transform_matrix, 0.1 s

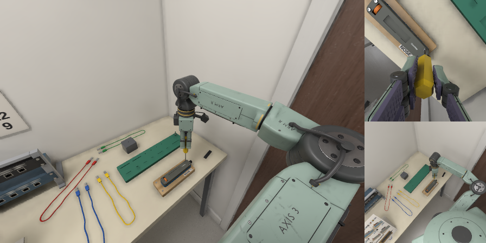R 644 -169 164, 0 0 -100, 95 -33 0, 20. Base. Camera 240 -26 566, 79 -25 -57, -30 -95 0
matrix: 0.325 0.946 0.002 0.644 0.946 -0.325 -0.004 -0.169 -0.004 0.004 -1.000 0.164; gripper: 0.020
base: 0.000 0.000 0.000

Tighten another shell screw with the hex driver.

matrix: 0.326 0.945 0.001 0.644 0.945 -0.326 -0.004 -0.169 -0.004 0.003 -1.000 0.164; gripper: 0.000
